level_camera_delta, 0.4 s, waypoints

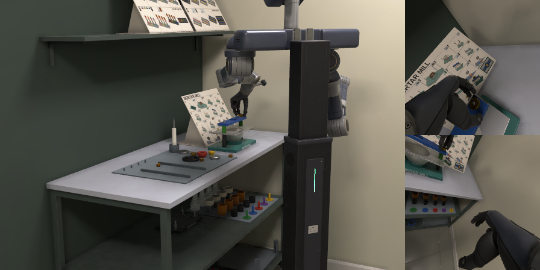R 615 494 2750, 0 100 0, -37 0 93, 84, tips 15 -3 124, 23 96 125, 7 96 125, -10 40 66, -22 39 60. L 203 482 2925, 0 100 0, 55 0 -84, 46, tips 15 -16 124, 24 -77 126, 6 -77 125, -10 -41 66, -22 -39 60. Base. Camera 644, 0 20 98, 100 1 0

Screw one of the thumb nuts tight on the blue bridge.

R499499499500500500501t500499500i500501500m500500500r500500500l500500500 L498500499500500500499t500500500i500500500m500500500r500500500l500500500 B500500500
